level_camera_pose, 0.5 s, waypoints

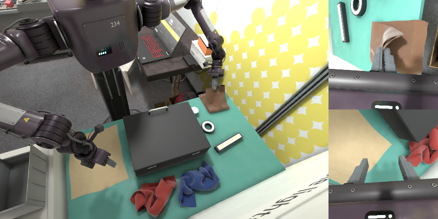R -200 675 204, 27 96 2, 91 -25 -32, 61. L 368 755 719, -3 72 -69, -24 67 71, 3. Base. Camera 848, 5 82 58, 100 -6 0
R450669301527596502591475468061 L592689430497572431476567571003 B500500500

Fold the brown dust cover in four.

L592695435501565424479574564000
